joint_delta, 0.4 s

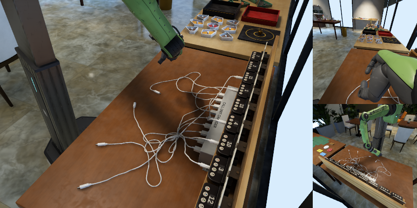R joints -55 82 80 43 89, 284 -450 980, -5 51 -86, 97 23 8, 10, tips 17 29 106, 18 65 108, 6 44 74, -10 40 66. Torso joints 872. Base. Camera -367 -1137 1536, 50 57 -65, 75 -66 1

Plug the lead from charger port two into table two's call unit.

R533419541358574499t500500500i500500500m500500500r500500500 B500500500
